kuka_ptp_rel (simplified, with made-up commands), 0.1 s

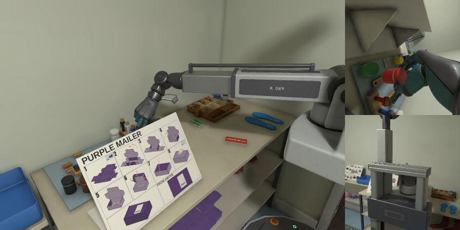R joints -25 86 181 41 -71 -111, 666 409 168, 34 20 -92, -48 88 1, 40, tips 15 18 122, 24 74 123, 6 73 123, -8 28 67, -17 30 59. Torso joints 706. Base. Camera -63 892 675, 66 -60 -46, -68 -73 -2

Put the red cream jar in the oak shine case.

PTP_REL {A1 1.19, A2 0.97, A3 -12.2, A4 -1.03, A5 1.36, A6 3.41}
GRIP(25.7)
